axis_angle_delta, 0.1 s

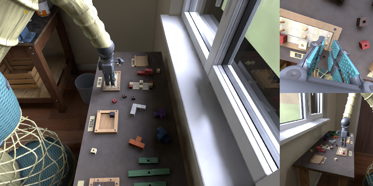R 656 -69 63, 0 1 -100, -49 -87 -1, 19. Base. Camera 400 -803 779, 36 58 -73, 86 -52 1

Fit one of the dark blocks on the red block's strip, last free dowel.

position: 0.1 -0.1 -0.3; gripper: 0.0
base: 0.0 0.0 0.0
